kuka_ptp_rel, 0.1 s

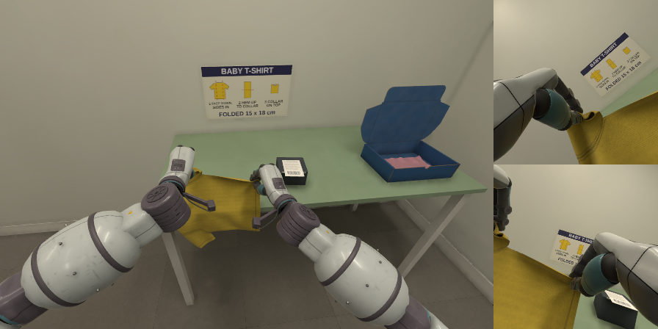R joints 51 33 -36 114 -21 -39 72, 808 -88 908, 73 30 -61, 66 -8 75, 0, tips 19 50 153, 29 64 155, 6 63 154. L joints 71 41 -55 118 -21 -67 64, 824 138 972, 75 13 -65, -66 8 -74, 0, tips 21 -53 153, 30 -66 155, 5 -61 155. Torso joints 413. Base. Head -5 35. Camera 232 -8 1382, 82 -7 -57, -9 -100 0

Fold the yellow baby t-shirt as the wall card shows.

R: PTP_REL {A1 0.65, A2 -0.21, A3 -0.20, A4 -1.07, A5 0.64, A6 0.03, A7 -0.08}
L: PTP_REL {A1 0.83, A2 -0.63, A3 -0.23, A4 -1.73, A5 1.02, A6 0.68, A7 -0.43}
L: GRIP(0.1)
